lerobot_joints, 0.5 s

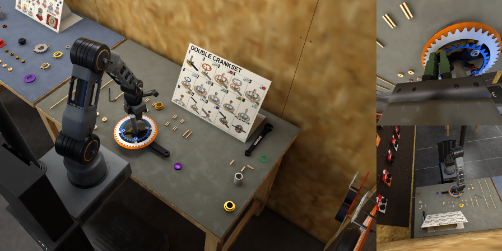R joints -10 27 128 0 25 23, 403 58 75, 0 0 -100, -23 -97 0, 8. Torso joints 584. Base. Camera -302 -723 1273, 51 36 -78, 58 -82 0
{"j1.pos": -9.6, "j2.pos": 26.5, "j3.pos": 128.2, "j4.pos": 0.0, "j5.pos": 25.3, "j6.pos": 22.8, "grip.pos": 9, "t1.pos": 584.0, "forward.pos": 0.0, "left.pos": 0.0, "turn_left.pos": 0.0}

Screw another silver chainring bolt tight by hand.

{"j1.pos": -10.5, "j2.pos": 26.6, "j3.pos": 128.0, "j4.pos": 0.0, "j5.pos": 25.4, "j6.pos": 2.0, "grip.pos": 25, "t1.pos": 584.0, "forward.pos": -0.2, "left.pos": 0.0, "turn_left.pos": 0.0}
